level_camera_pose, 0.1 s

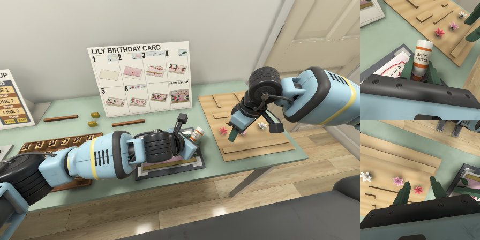R 207 404 284, 0 100 1, -77 0 -64, 51. L 53 450 286, 53 67 52, 70 0 -71, 33. Base. Head -10 49. Camera 479, 0 76 66, 100 0 0
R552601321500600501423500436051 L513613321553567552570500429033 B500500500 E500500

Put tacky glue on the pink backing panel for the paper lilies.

L513611321553567552570500429023 E501500
